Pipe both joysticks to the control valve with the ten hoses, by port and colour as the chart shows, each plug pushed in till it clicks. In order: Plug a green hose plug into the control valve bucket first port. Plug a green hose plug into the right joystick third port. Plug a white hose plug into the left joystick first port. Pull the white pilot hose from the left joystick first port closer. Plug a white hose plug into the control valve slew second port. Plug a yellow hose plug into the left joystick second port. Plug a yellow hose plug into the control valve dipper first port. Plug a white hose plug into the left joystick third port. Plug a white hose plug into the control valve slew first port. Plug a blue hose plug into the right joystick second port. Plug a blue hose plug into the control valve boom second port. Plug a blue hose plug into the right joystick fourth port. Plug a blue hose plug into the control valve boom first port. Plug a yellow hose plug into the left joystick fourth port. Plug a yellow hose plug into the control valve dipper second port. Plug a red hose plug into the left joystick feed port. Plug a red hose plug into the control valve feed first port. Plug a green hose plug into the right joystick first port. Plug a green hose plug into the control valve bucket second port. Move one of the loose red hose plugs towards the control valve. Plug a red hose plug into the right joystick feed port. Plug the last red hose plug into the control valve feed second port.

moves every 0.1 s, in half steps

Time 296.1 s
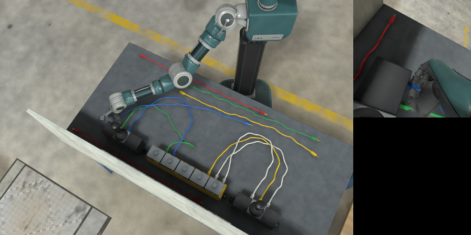C568 R385932417519592465424537553001t514535606i519558609m507545562r490543556l478542551e472872453

R497496488506504496500
R498494490505502498500
R499494491
hold
hold
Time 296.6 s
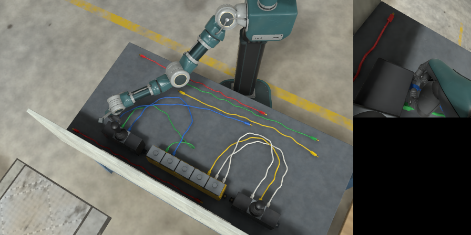C568 R385932417521593468426536557000t512536606i519558609m507545562r490543556l478542551e470868453

R499496491497502501500t509521486i505477481
R501498492497504501500
R502498490497504503500
R502500490497504503500
hold
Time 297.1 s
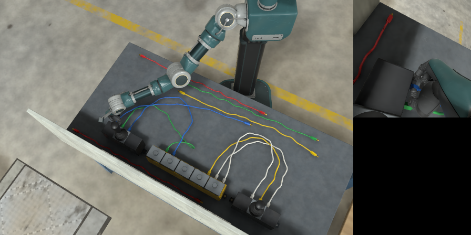C568 R385932416518592466427536558000t513536606i519558609m507545562r490543556l478542551e471870452

hold
hold
R504498500495490502500t508517491i504482487
R505498504489482506500t503506497i501493496
R505498509488478508500t499500500i500501500
